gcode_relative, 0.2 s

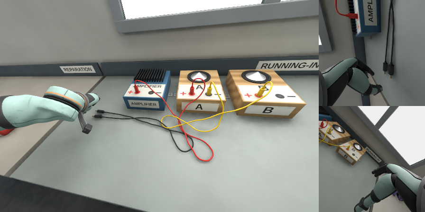R 430 -360 260, 0 0 -100, 100 0 0, 81, tips 13 -10 103, 18 89 104, 3 90 105. L 476 443 60, 6 70 -71, -100 8 0, 19, tips 13 -17 105, 13 -61 105, 6 -36 63. Base. Head 20 25. Camera 255 31 360, 66 31 -68, 32 -94 -11

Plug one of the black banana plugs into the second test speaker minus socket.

T2 G91 G1 X0.4 Y-0.9 Z0.0 A0.0 B0.0 C0.0 S19.3
